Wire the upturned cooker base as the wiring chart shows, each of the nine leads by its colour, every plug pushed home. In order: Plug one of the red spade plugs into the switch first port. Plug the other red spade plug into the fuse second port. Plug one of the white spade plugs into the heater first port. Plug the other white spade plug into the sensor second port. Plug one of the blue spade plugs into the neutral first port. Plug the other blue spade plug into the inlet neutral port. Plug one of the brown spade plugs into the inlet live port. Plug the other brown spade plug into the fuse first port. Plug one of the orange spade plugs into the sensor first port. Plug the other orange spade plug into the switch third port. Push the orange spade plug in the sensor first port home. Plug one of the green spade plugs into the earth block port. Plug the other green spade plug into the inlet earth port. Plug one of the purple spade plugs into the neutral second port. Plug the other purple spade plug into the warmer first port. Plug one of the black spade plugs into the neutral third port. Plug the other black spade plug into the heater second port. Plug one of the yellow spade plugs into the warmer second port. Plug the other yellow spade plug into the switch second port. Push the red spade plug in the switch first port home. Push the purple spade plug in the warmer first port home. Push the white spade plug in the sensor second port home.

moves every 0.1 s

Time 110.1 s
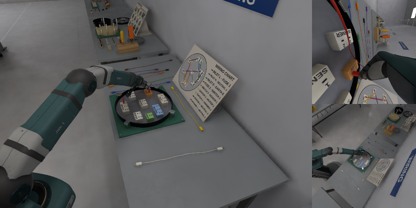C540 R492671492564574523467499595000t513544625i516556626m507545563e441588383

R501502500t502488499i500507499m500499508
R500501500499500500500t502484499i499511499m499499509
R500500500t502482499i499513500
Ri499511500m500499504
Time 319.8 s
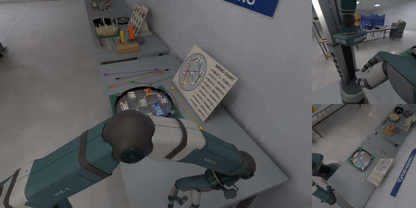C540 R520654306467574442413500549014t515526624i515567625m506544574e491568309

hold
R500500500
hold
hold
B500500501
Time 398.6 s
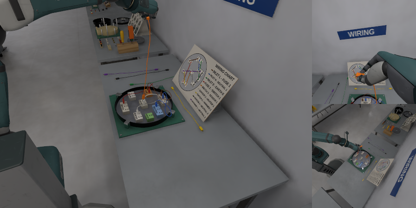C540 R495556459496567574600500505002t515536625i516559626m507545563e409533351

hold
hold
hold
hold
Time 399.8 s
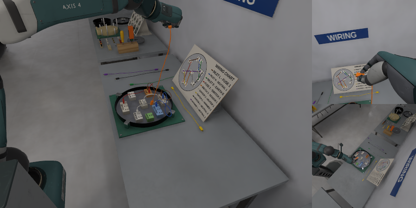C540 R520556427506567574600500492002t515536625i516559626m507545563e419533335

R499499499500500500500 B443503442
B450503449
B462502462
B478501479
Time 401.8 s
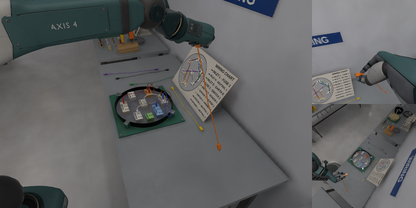C540 R533557389515567573598500479002t515536625i516559626m507545564e424531308

R445503479500497499500t500510497i502489496
R441506477499497500500t500511496i502488495m499500500
R442510477497497503500t501513496i502487496
R448521481493497509500t502515495i502486495m500501499
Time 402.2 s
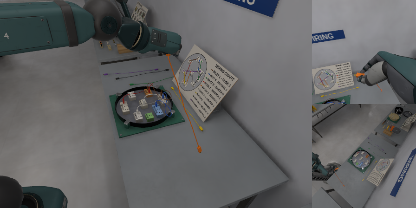C540 R510560379512568572599501483001t514535625i516558626m506545564e404529295

R456533485490497513500t502516495i502485495
R467543490491497513500t502517494i502484494
R476547494494498508500i503484494m500500499
R487549500500498500500
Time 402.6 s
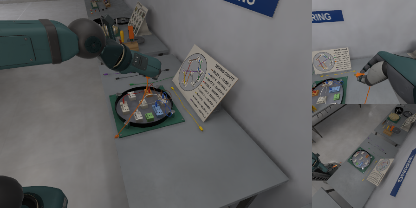C540 R497578375500575566598512486001t514536625i516558626m506545563e397530290

R496549504506498492500t502514496i503486495
R501548508508498489500t502515495i502484494
R503544512508498490500t502516495
R506539519505497494500i502484494
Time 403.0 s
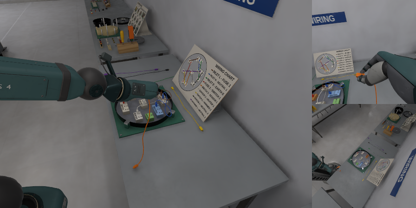C540 R497596380508568573599500489001t514536625i516558626m506545563e399530291

R509535526502497497500
R510533530501496499500t502514495i502486495
R510533532501496500500t503515495i503485495
R510532533500496500500t503516494i503484494
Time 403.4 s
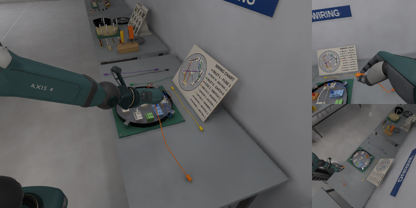C540 R501610392505567574600499495001t515536625i516558626m506545563e413529302

R510531534500496500500
R512529537501496500500t502516495
R513528540501496500500
R514528543500496500500
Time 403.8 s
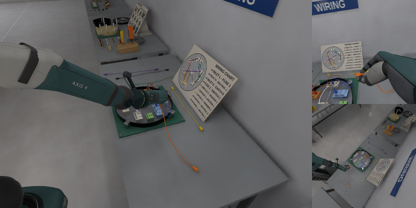C540 R506622407500567574600499501001t515536625i516558626m506545563e427533316

R514528544500496500500
R514528545501496500500
R514528545501497500500
R515529546500497500500
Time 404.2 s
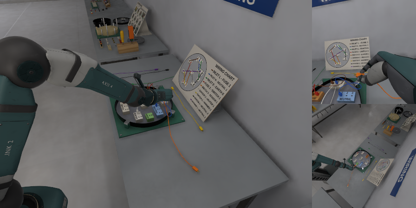C540 R512634426496567574600499506001t515536625i516558626m506545563e439543332

R515530546500497500500
R515532547500497500500
R515531548501497499500
R517530550501497499500
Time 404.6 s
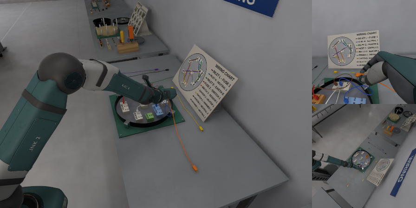C540 R517647445493567574599499511001t515536625i516558626m506545563e448557346

R518529552501497500500
R519528554500497500500
R519527554
R517528549501498500500
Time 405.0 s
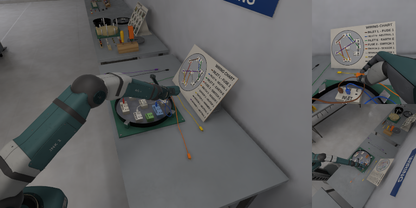C540 R524660468489567573599500515001t515536625i516558626m506545563e455580360

R514531540501498499500
R509534524501499499500
R504534510
R502527502
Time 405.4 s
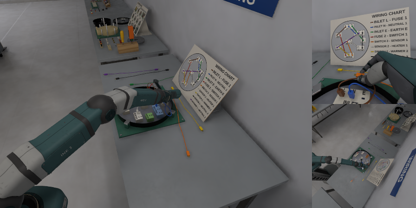C540 R527673476488567573599499517001t515536625i516558626m506545563e458603366

R501519500t502515495i502486495
R501510499t501510497i501490497
Rt501509497i501491497
Rm500499501
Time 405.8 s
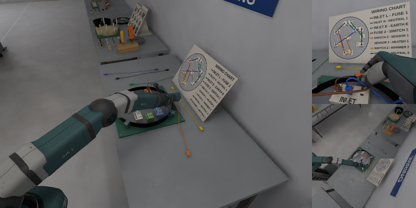C540 R527677476489567574599499516002t515535625i516558626m506545563e458607366

hold
Rt501509498i501492498m500499502
R500501501500500501500t501507498i501493498m500500502
R500502501499501502500i501494498m500500503
R500504501
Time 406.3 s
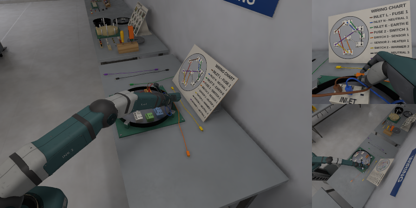C540 R527678476488567573599500516001t515535625i516558626m506544565e458608366

R500504500m500500502
R500505500
R500505500
R500505500500500500500
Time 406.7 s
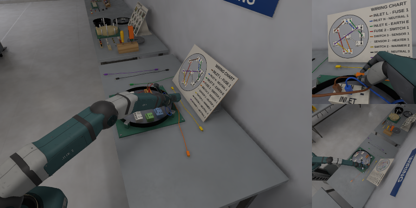C540 R527679477488567573599501516001t516535625i516559626m506544567e458610367

R500504500
hold
Rm500500501
Rt499506499
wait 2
R500505500
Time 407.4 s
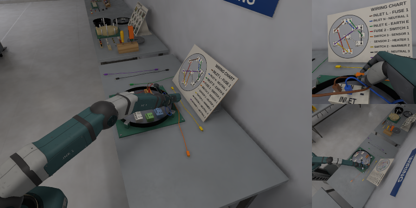C540 R528679477488567574599500516002t516535625i517558626m506544568e458610367

R500506500
hold
hold
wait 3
R500493500t500511497i501490497m500499501
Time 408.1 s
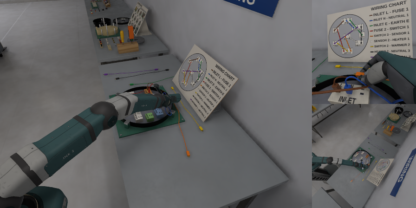C540 R528679477488567574599500516002t516535625i517558626m506544568e458610367

R499482501499499500500t501518494i502484494m500499500
R494470502497496496500t502520493i503481493m500500498
R486467502493491491500t501514496i502487496m500500497
R473473503488484483500t501511496i501489496m500500497
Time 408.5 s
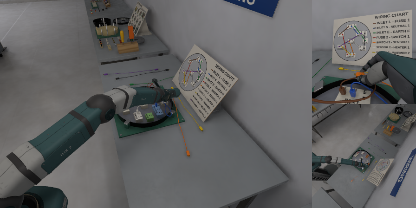C540 R525670477488571570598496522000t515536625i518558626m506544567e457601366

R462483505483477476500i500489496m500500497
R456488505481472472500
R455490504480471470500m500501498
R456489502481471469500t503514496i502486496
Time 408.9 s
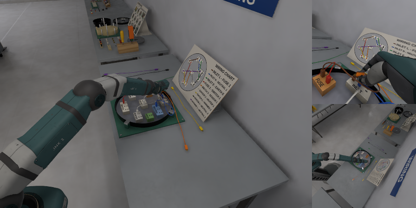C540 R509665478497589546576472558001t514535625i516558626m506544564e450588367

R458491500482471469500t502512497i501488497
R459492500483471469500t502514496i502486496
R461493499483471469500t502516495i502484494
R463493499483471468500t502519494i503482493
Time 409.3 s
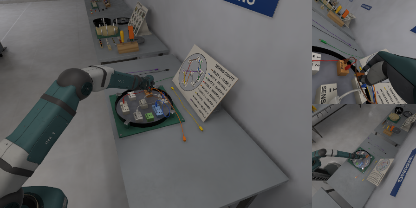C540 R494661476524593527530466589001t514535625i516558626m506545563e442578367

R464494499484471468500t502521493i503480492
R466495499486472468500t503523492i504479491
R470499499488474470500t503521492i504481492
R478510499491481478500t502519493i503482493
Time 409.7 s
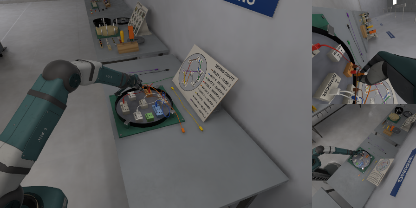C540 R482659476554580525480483597000t514536625i517557626m506545563e435572366

R487522500494489487500t502512496i501488496m500501499
R495529500497495495500
R500528499
R505519494500501500500
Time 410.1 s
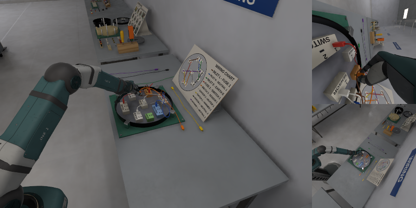C540 R479669476560575527469491595002t514535625i516558626m506546562e435576369

R509510490500502500500
R510503489500502501500
R508501492500502500500
R504500496
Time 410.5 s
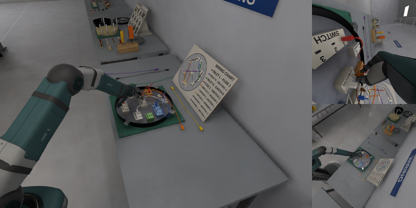C540 R483672472561575526471491595002t514535625i516558626m506546562e436576368

hold
hold
hold
hold
R498503497506500498500
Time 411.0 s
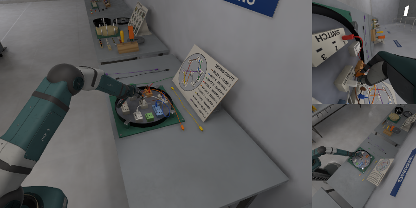C540 R483671472561575526471490595002t514535625i516558626m506546562e436576368

R497505495511500497500
R497507496509500497500t502514496i502487496
R499507499504500499500t502513496i502488496
R500506500
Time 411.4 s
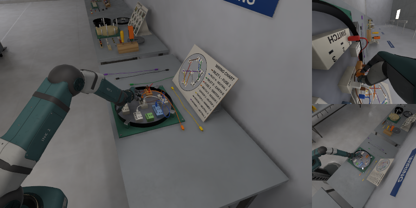C540 R482674471564570533471481594001t513536625i516558626m506546562e436577369

Rt502513496i502486495
R500502500500500500500t503515495i503484494
Rt503517495i503482494
Rt504519494i503481493
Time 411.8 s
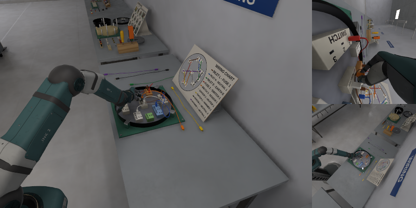C540 R482674471564569534471481594001t513536625i516558626m506546562e436577369

Rt504521493i503479492
Rt505523491i505477490
hold
Rt505524491i505476490
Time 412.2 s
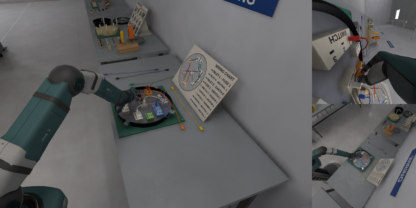C540 R482674471564569534471481594001t513536625i516558626m506546562e436577369

R501502500501501501500t505525490i505475489
R502503499503502502500
R502504499504503503500
R501506499505503504500
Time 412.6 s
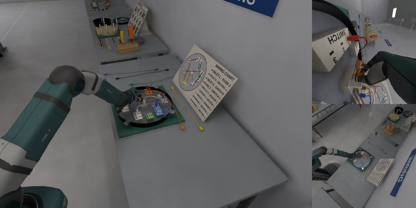C540 R482674470563570535474476594000t513536625i516558626m506546562e437578369

R501508499505503504500
R501509499505503504500
R501509499504502503500
R500510499503502503500
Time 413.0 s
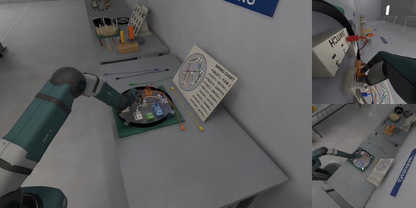C540 R482675470561570539479468592000t510537624i516558626m506546562e437579370

Rt509524491
hold
hold
hold
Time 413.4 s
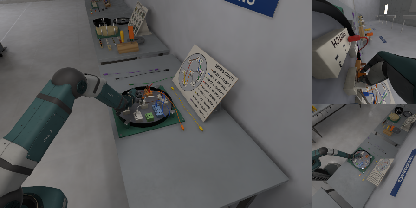C540 R482676470560570539480466592000t510538624i516558626m506546562e438580370

hold
Rt512524491i505475489
hold
R499506500
R498507500
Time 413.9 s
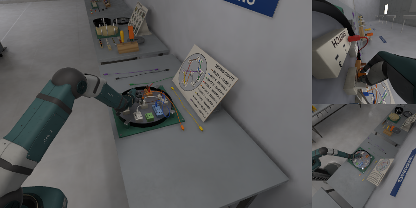C540 R482676470560570539480466592000t510538624i516558626m506546562e438580370

hold
R499508500
hold
R499508500t513524491
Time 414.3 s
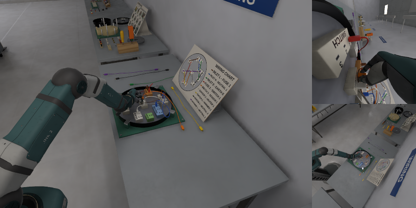C540 R482676470560570539479466592000t510538624i516558626m506546562e438580370

hold
hold
hold
R499505500t508513496i502486495
R500503500t501501500i500499500
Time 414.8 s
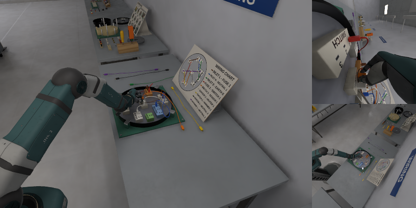C540 R482676470560570539479466592000t510538624i515559626m506546562e437580370

R500502500t500498500i500502500
R500502500497499500500t501496500i500503500
R501499502486496496500t502493500i500504499m500500502
R502495503476492494500t504493500i499503498m500498506
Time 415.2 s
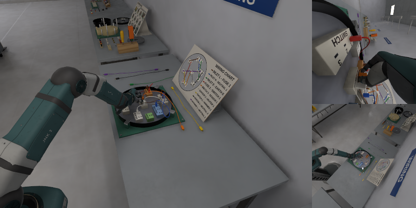C540 R482676471561572532475479595004t512535624i515563626m506546563e437579370

R502494502480493495500t505492501i500501499m500497506
Rt503493501i500499500m500499504
Rm500500502
Rt501494501m500500502
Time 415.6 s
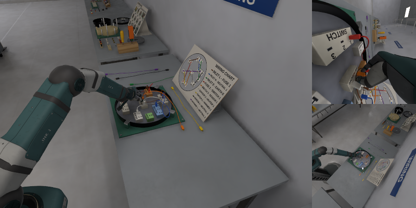C540 R483675471562574526470492595006t517533624i515563626m506544568e437578369

Rt500494501m500500502
Rm500500502
Rt499500501i501493500m500500505
Rt498502501
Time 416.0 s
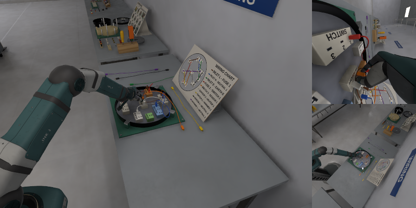C540 R483675471562574526470492595004t517533624i516561626m507543572e437577369

Rt498503500i500498499
Rt499504500
Rt499505500i500500499
hold
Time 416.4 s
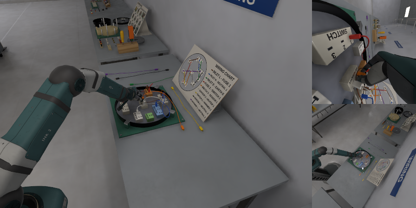C540 R483675470562574526470492595001t515536625i515562626m506543574e437578369

Rt500504498i501493498m500500499
Rt502512495i503482494m500500497
Rt503521490i505474489
Rt503523490i505474489m500500497
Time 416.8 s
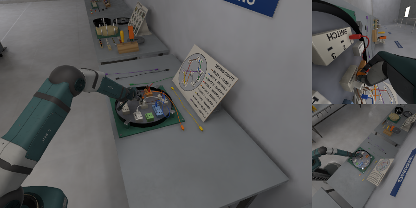C540 R483675471562574526470492595000t515537624i516559625m507543572e437578369

Rm500500497
Rm500500497
Rt503523490m500500497
Rm500500497
hold
Rm500500497
hold
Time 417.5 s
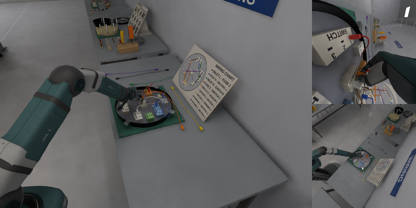C540 R483675471562574526470492595000t515538624i516559625m507544566e437578369

R499500499m500500497
hold
hold
Rm500501499
